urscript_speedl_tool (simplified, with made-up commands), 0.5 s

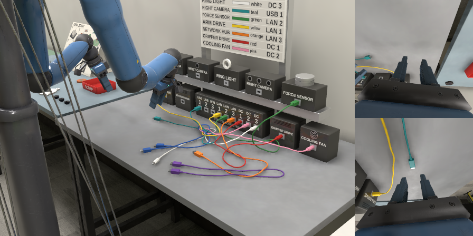R -118 579 1601, -35 91 24, -57 0 -82, 34. L -336 538 1725, 31 94 16, -45 0 89, 34. Base. Camera 654, -2 38 93, 100 5 0

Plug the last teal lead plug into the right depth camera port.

right: speedl(in_tool([0.060, 0.000, 0.083, 0.01, 0.00, 0.01]), a=5)
right: rq_move(164)
left: speedl(in_tool([0.000, 0.000, 0.000, 0.00, 0.00, 0.00]), a=5)
left: rq_move(162)
set_base([0.000, 0.000, 0.000])
